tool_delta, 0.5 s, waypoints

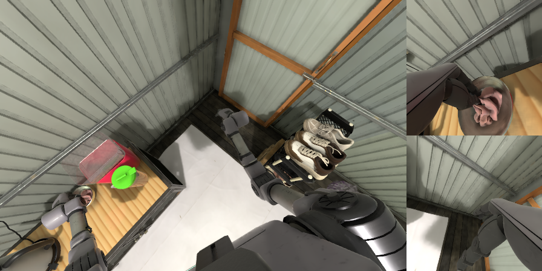R 122 794 406, 0 100 0, -44 0 90, 96, tips 15 -12 123, 26 105 124, 5 106 125, -16 106 122, -40 102 103. L -719 853 -51, -5 100 2, 90 5 -44, 0, tips 12 -40 124, 21 -51 126, 5 -52 126, -11 -47 122, -28 -48 109. Base. Head -26 69. Camera 912, 0 93 36, 100 0 0

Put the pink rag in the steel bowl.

R500500500 L500500500500500500545t504525500i503473499m500476499r497473500l496476500 B500500500
